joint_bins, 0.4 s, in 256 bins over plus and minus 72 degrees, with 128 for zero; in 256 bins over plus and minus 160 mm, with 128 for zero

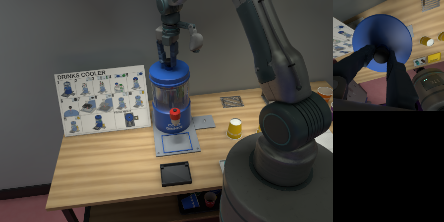R joints -11 34 91 0 55 -120, 614 111 342, 0 1 -100, -77 -64 0, 34. Torso joints 254. Base. Camera -355 441 936, 74 -22 -64, -33 -94 -6

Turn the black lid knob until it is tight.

125 128 128 127 128 219 70 128 128 128 128
